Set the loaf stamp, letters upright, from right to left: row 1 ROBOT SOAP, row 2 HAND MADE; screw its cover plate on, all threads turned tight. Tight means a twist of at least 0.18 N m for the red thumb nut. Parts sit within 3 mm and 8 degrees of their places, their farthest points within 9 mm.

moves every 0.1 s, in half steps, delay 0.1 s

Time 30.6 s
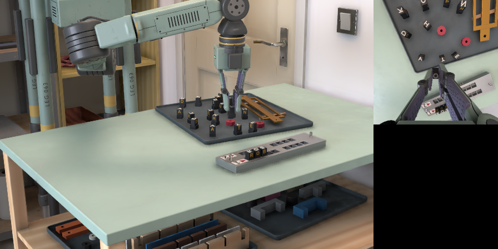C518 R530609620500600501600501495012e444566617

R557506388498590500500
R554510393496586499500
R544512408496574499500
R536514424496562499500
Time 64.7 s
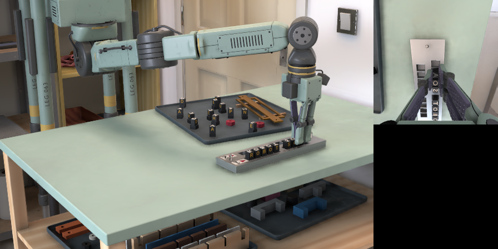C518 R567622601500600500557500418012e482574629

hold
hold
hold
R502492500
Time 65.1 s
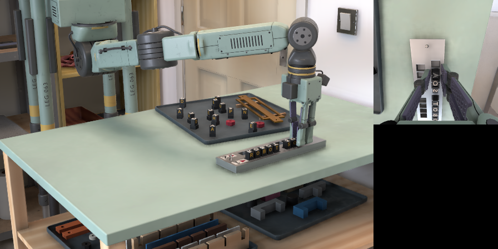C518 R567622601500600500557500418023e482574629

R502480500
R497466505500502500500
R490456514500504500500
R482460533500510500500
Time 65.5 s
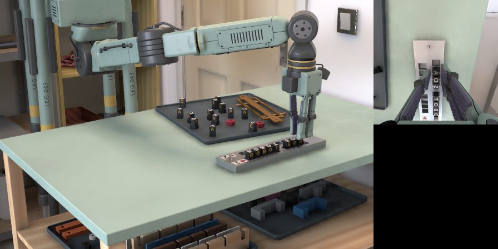C518 R566618602500600500557500418023e482573630

R472476557500518500500
R456492582500524500500
R446498600500530500500
R441498611502534500500
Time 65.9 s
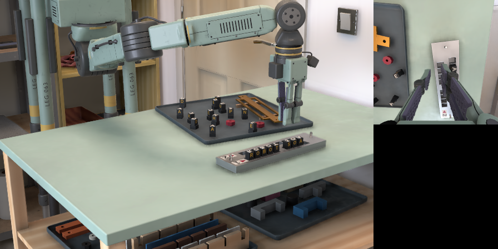C518 R559613615500600499545499411023e473568625

R440500615504534501500
R440502617504536501500
R440504617501536502500
R442506616501534502500e470484497
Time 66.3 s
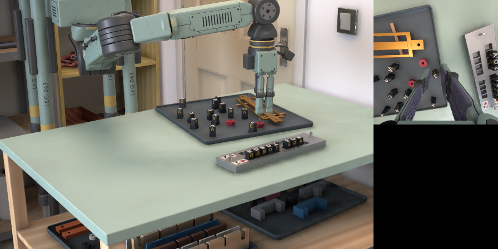C518 R545613642501600499518499402023e457562621

R442508614502534500500
R445510604504532501500
R453510586503526503500e495506497
R466510566502520500500e506522493
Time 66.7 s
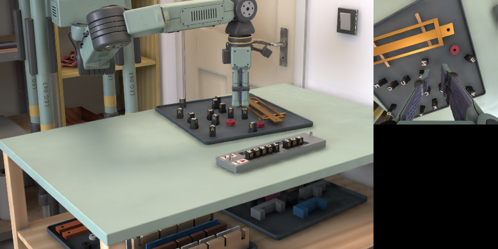C518 R534615661500600499498499400023e454560621

R480508542502514500500e506520493
R491504522
R496502509
hold
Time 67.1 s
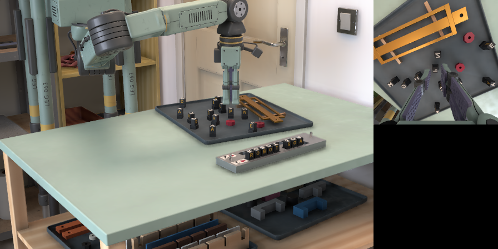C518 R530616669500600500490500400023e454562620

hold
R502516500
R500532500
R500534500
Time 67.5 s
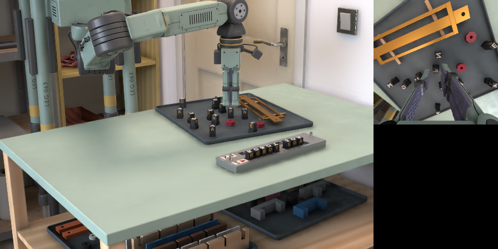C518 R530618669500600500490500400023e454563620

R500524500500500500486
R500514500
hold
R500502500
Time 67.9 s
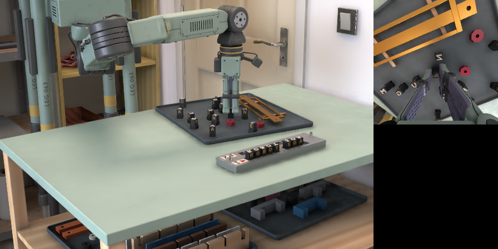C518 R530623669500600500490500400013e455565619

hold
R500500500500500500495
hold
R500498500500500500504
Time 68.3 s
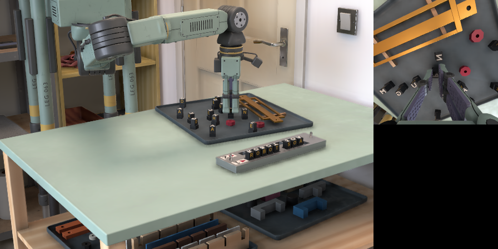C518 R530623669500600500490500400012e455565619

R500486500
R500468500
R501446496
R504436491500496500500
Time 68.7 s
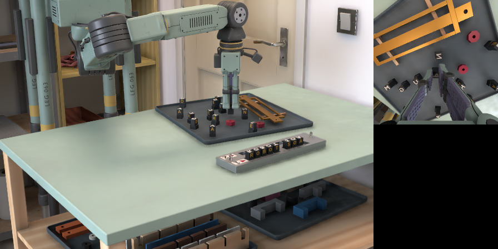C518 R530619669500600500490500400012e454564619

R517446471500490500500
R533468448500484500500
R550488419500476500500
R563496398500468500500
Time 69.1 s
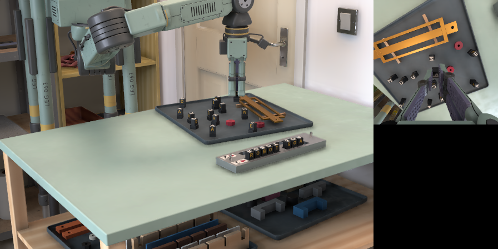C518 R535609661500600501499501400012e455561621

R567500388498466500500
R571502381498464500500
R573504380498462500500
R573504380499462498500
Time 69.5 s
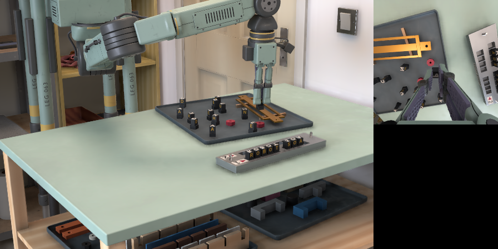C518 R549609638499600502523502403012e462566621

R573508382497462497500
R570512387497464497500
R559512405497470497500
R547512421497476497500
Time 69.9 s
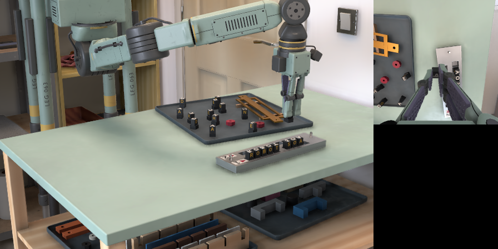C518 R566611612499600502550502413012e480570629

R533510446496482499500
R522506466496488499500
R512502484
hold
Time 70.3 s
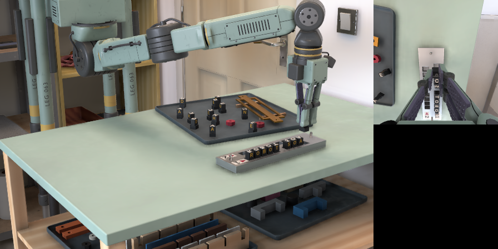C518 R571612604499600501558501418012e488571634

hold
hold
R500514500
R500526500
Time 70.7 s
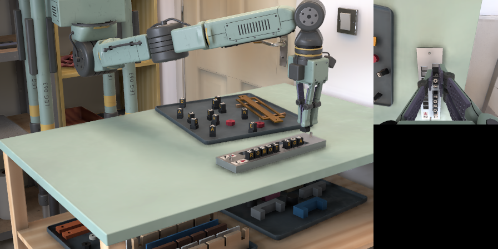C518 R571612604500600500558500418012e488571635

R500532498
R500528500
R500524500
R498520500
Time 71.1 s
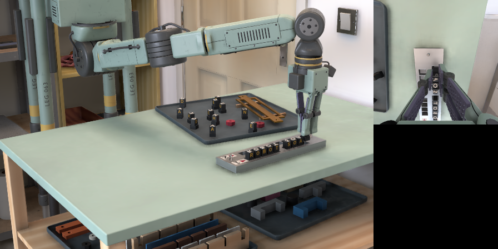C518 R571619604500600500558500418012e487574632

R500516500
R500516500
R500512500
R500508500
